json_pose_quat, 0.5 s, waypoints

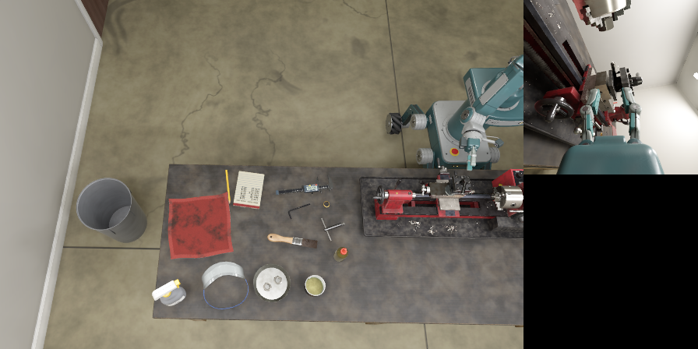R 449 -320 1043, 97 -22 -2, -2 -17 98, 32. Base. Camera 1023 -1102 2437, -37 1 -93, 2 100 0
{"arm": {"position": [0.449, -0.320, 1.043], "rotation": [0.507, 0.596, 0.395, 0.482], "gripper": 0.032}, "base": [0.000, 0.000, 0.000]}

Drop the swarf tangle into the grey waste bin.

{"arm": {"position": [0.461, -0.322, 1.046], "rotation": [0.556, 0.558, 0.434, 0.436]}}
